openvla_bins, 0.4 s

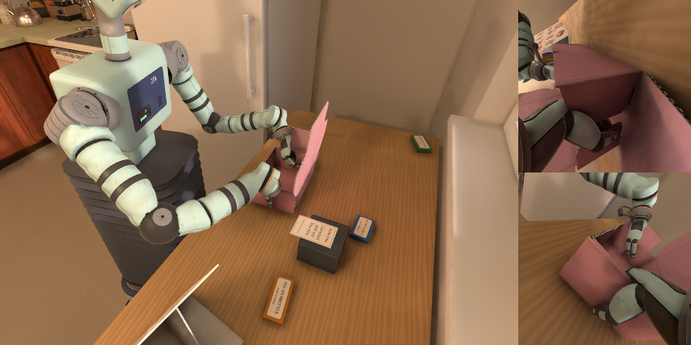R 43 102 970, 0 80 60, 41 -55 73, 4, tips 13 30 104, 17 46 103, 4 47 103. L 151 -30 1116, 71 62 33, 28 -68 67, 0, tips 15 -31 103, 17 -41 104, 4 -42 104. Base. Camera 1497, -2 -77 -63

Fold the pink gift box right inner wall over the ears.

128 131 131 128 128 129 2 130 136 121 128 121 124 129 126 127 128 128 128 128 128 128 0 126 141 134 129 120 133 128 127 129 128 128 128
